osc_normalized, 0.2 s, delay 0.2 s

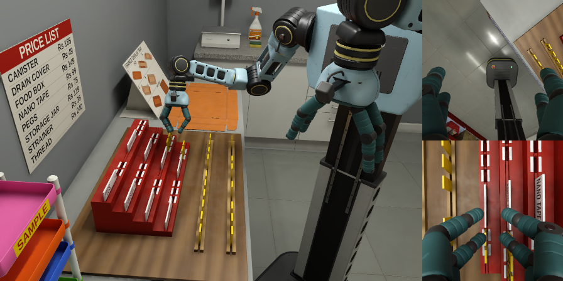R 327 -495 184, 30 24 -92, 64 -77 1, 20, tips 19 -18 131, 19 18 131, -19 16 132, -19 -16 131. L 539 133 492, 0 0 -100, 0 -100 0, 112, tips 19 66 131, 19 -66 131, -19 -66 131, -19 66 131. Base. Camera 1027 304 774, -64 -57 -51, -68 73 4

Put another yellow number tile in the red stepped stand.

[-0.013, 0.282, -0.066, 0.000, 0.000, 0.000, 0.67, 0.000, 0.006, -0.001, 0.000, 0.000, 0.000, 0.000, 0.000, 0.000, 0.000, 0.000, 0.000, 0.000, 0.002, 0.000, 0.000, 0.000, 0.000, -1.00, 0.000, 0.000, 0.000, 0.000, 0.000, 0.000, 0.000, 0.000, 0.000, 0.000, 0.000, 0.000, 0.000, 0.000, 0.000]
